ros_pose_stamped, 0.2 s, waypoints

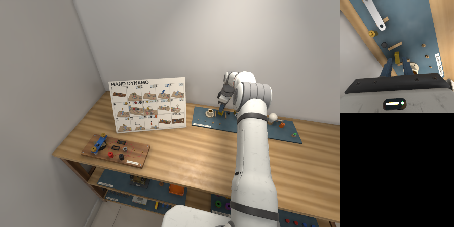R 776 12 56, -1 0 -100, -93 36 0, 28. Base. Camera 3 169 730, 69 16 -71, 23 -97 0
pose: {position: {x: 0.7759, y: 0.0118, z: 0.0558}, orientation: {x: 0.565, y: -0.825, z: -0.001, w: 0.002}}
gripper: {position: 0.0283}
base: {forward: 0.0000, left: 0.0000, turn_left: 0.000}

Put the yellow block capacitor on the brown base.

pose: {position: {x: 0.7760, y: 0.0123, z: 0.0401}, orientation: {x: 0.565, y: -0.825, z: -0.001, w: 0.002}}
gripper: {position: 0.0266}
